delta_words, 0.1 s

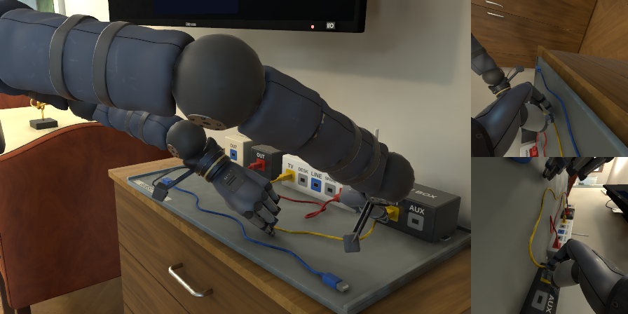R 263 348 781, 62 62 48, -61 0 80, 0, tips 16 37 125, 17 52 126, 7 45 63, -10 43 56, -22 42 51. L 61 372 772, 58 76 28, -45 1 89, 0, tips 13 -40 122, 17 -52 125, 6 -44 68, -10 -41 60, -21 -40 54. Base. Camera 1247, 0 29 96, 100 0 0

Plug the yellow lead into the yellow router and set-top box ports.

R right 5 down 2 away 2 tipaway 0t503537481i506466480m500500500r500500500l500500500 L left 3 down 19 tipleft 2 open 1t501497499i502498501m500500499r500500500l500500500 B500500500
